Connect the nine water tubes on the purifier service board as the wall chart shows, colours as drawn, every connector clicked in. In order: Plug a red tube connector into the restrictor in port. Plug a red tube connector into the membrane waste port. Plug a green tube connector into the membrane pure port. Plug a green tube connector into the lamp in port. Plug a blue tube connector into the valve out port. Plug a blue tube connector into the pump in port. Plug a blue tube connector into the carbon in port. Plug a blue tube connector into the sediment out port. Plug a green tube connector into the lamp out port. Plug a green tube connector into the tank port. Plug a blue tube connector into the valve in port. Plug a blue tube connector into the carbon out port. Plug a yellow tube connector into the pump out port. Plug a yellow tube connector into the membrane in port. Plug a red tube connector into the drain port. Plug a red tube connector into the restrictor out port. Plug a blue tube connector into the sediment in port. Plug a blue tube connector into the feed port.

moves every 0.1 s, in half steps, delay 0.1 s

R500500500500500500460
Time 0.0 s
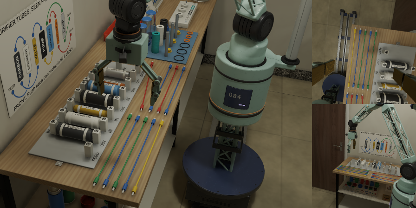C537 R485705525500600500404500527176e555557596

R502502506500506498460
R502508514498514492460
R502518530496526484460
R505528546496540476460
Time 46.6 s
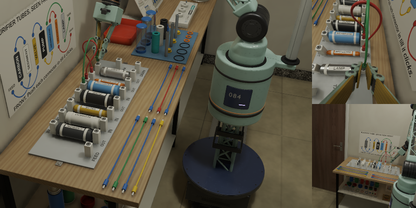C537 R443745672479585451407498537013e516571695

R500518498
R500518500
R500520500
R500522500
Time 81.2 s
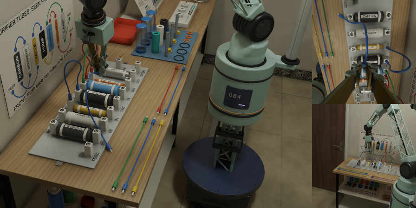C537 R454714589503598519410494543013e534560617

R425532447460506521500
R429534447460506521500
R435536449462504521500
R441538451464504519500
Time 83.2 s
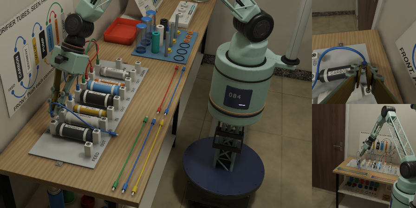C537 R413744557472587459417499555013e509581619

R500516502
R500516500
R500518500
R502518500
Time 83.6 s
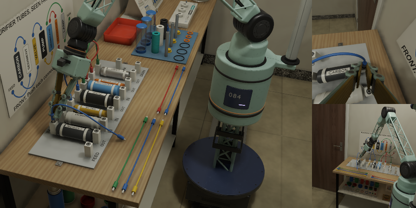C537 R413747557470585456417499555013e506583619

R502520500
R502522500
R502526498
R502522498
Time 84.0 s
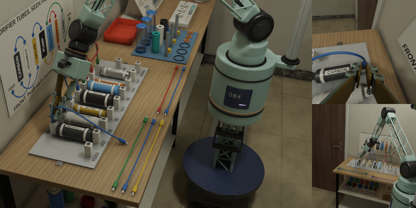C537 R413749557469584455417499555013e505584619

R502516500
R502508500
R502500498
hold
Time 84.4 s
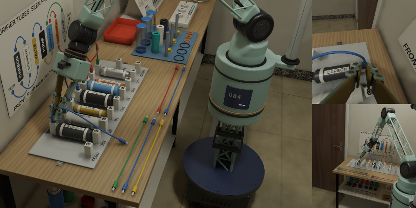C537 R413750557470584455417499555013e505585619

R502500500
R502500500
hold
hold
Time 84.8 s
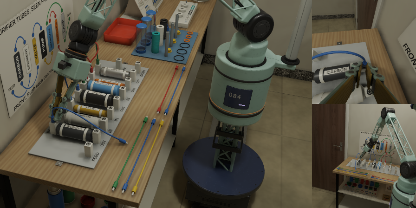C537 R413750557470584456417499556013e505584619

hold
R502500500500500500514
R500498500502500498510
R502500500500500498500
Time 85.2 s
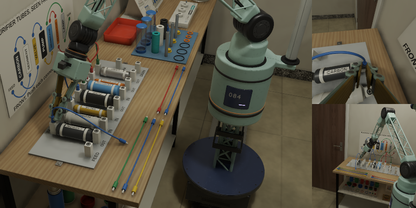C537 R413750557469584456417499556013e505584619

hold
R500500500
R504494504
R510488512
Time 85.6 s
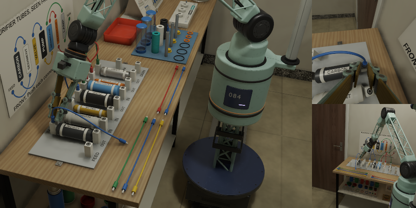C537 R413750557470585456417499556024e505584619

R520478524498502496500
R532470530496504490500
R550466529492508478500
R564470521487514466500
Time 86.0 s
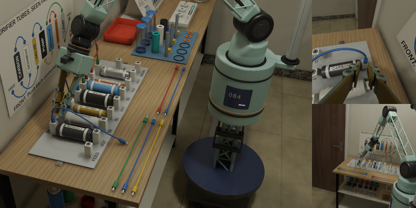C537 R417745562472585455418503557024e509580623

R570476511489516460500
R572482503493516458500
R574484493499518456500
R574488489505518456500
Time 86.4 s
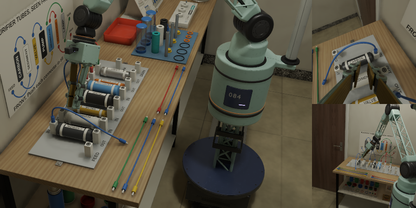C537 R432739564487586451429527566024e513574627

R570492481509518456500
R568494477513520458500
R566496473519522462500
R564500469523522464500
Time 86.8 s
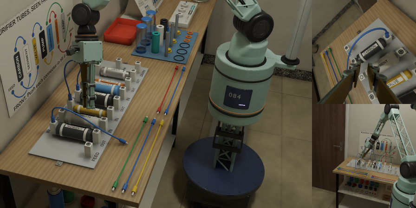C537 R447737561507590457452541578024e515573624

R559504465528522468500
R559508461532524472500
R557512459534526475500
R551520457536528479500
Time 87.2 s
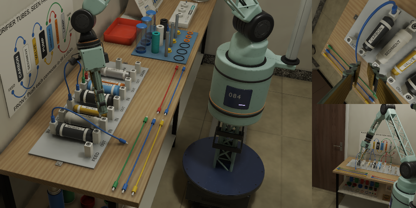C537 R461737554521594472476532592024e518574613

R547526457536526483500
R541530459534524489500
R530532470528518494500
R520526482518512496500
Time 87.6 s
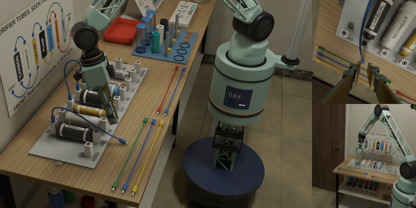C537 R471742545528596492499508600024e520581597

R510516492508506498500
hold
hold
hold
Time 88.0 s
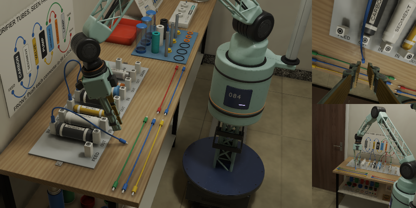C537 R474746542530595499505499600023e519584591

R502514498498494498500
R506530496500488496500
R510548492500484492500
R514558492500480492500
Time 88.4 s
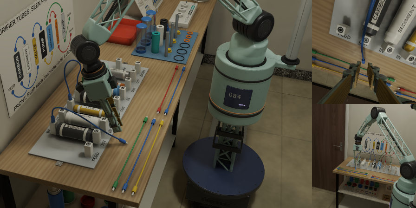C537 R474749542531595500500500600024e518587590

R516558496500486494500
R518550498500494498500
R512530502
R506516502
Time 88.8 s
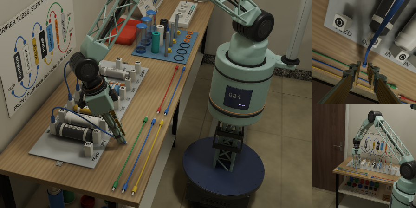C537 R478761541536593504490500600024e513596584

R502506502
hold
hold
R500500500500500500476
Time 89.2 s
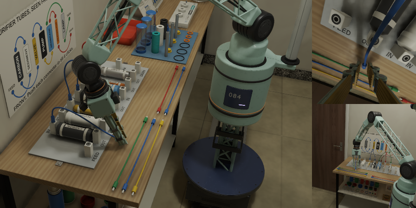C537 R479764541535594504490500600023e513597584

hold
hold
hold
hold
hold
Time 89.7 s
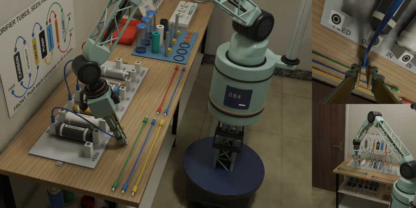C537 R479764541535593504490500600014e513597584

R500498500
R498492500
R494482500
R488464502
R486450504
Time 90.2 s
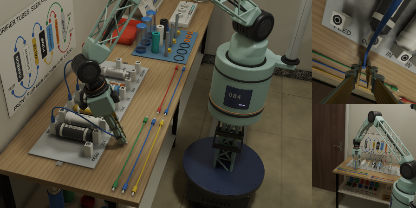C537 R478762541535594503490500600013e513596584

R484446504
R484450502
R486462500
R492476502
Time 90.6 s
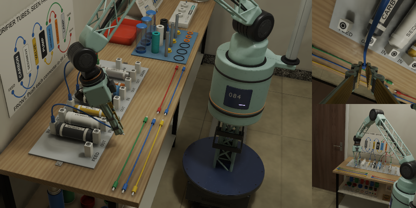C537 R475751542535594503490500600013e516590588

R498492500
hold
hold
R500500500
